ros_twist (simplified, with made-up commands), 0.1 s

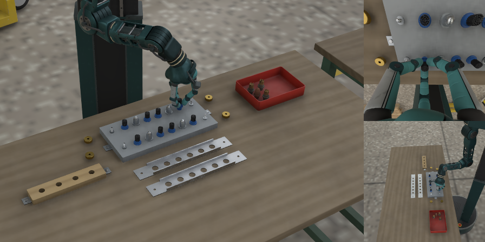R 224 228 52, 0 0 -100, -5 -100 0, 11, tips 0 -12 153, 12 7 153, -13 8 152. Base. Camera 1784 60 1229, -77 9 -63, 8 100 4

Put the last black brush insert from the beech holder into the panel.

twist: {linear: {x: 0.000, y: 0.000, z: -0.022}, angular: {x: 0.00, y: 0.00, z: 0.00}}
gripper: {position: 0.000}
thumb: {thumb_x: 0.000, thumb_y: 0.000, thumb_z: 0.000}
index: {index_x: 0.000, index_y: 0.000, index_z: 0.000}
middle: {middle_x: 0.000, middle_y: 0.000, middle_z: 0.000}
cmd_vel: {linear: {x: 0.000, y: 0.000}, angular: {z: 0.00}}
